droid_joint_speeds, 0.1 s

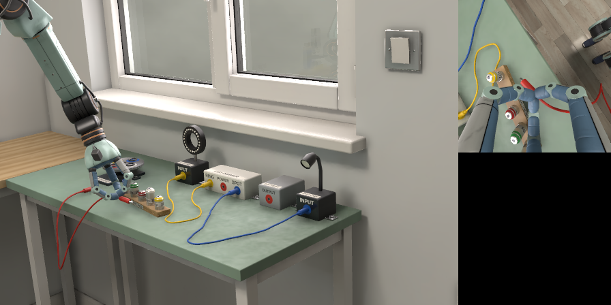R joints -15 29 114 -48 38 -64, 440 18 48, 12 -40 -91, -47 78 -41, 1, tips 0 -8 131, 9 3 134, -8 2 134. Torso joints 248. Base. Camera -295 -1435 601, 58 77 -27, 79 -61 -6

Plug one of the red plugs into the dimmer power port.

[0.00, 0.00, 0.00, 0.00, 0.00, 0.00, 1.00, 0.000, 0.000, 0.000, 0.000, 0.000, 0.000, 0.000, 0.000, 0.000, 0.000, 0.000, 0.000, 0.00]
